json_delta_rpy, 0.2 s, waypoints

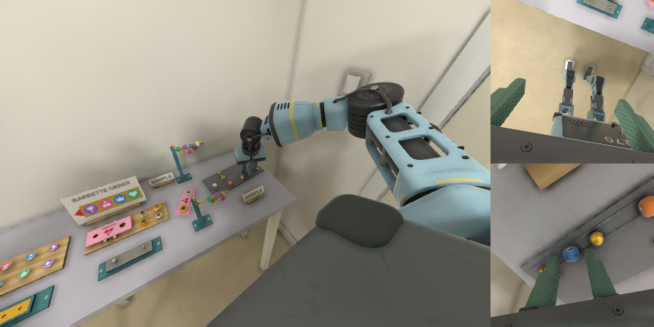R 565 -365 882, 15 -6 -99, 38 93 0, 32. L 332 155 1240, 0 0 -100, 0 -100 0, 110. Base. Head -37 40. Camera 168 -51 1350, 61 -45 -65, -60 -80 0

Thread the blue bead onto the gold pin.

{"right": {"position": {"x": 1.4, "y": 0.2, "z": -9.0}, "rotation": {"roll": -0.3, "pitch": -0.8, "yaw": 0.2}}, "left": {"position": {"x": -0.1, "y": 0.0, "z": 0.1}}, "base": {"forward": -0.1, "left": 0.3, "turn_left": 0.0}, "head": {"pan": 0.1, "tilt": -0.1}}
